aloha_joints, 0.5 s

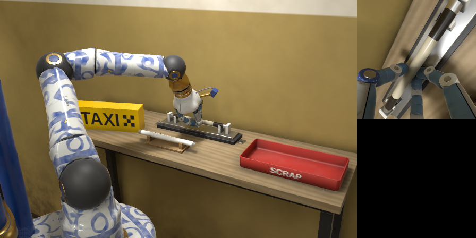R joints 97 -56 87 112 80 62 125, 544 197 42, 45 17 -88, -82 -31 -48, 9, tips 0 -24 146, 6 4 146, -6 4 147. Torso joints 405. Base. Camera -216 -730 581, 55 74 -40, 79 -61 -4
[1.688, -0.979, 1.513, 1.947, 1.404, 1.085, 2.185, 0.07, 0.000, -0.024, 0.146, 0.006, 0.004, 0.146, -0.006, 0.004, 0.147, 0.405, 0.000, 0.000, 0.000]

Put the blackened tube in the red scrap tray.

[1.694, -0.974, 1.506, 1.923, 1.387, 1.096, 2.203, 0.19, 0.000, 0.005, 0.130, -0.026, -0.015, 0.115, 0.026, -0.015, 0.115, 0.405, 0.000, 0.000, 0.000]
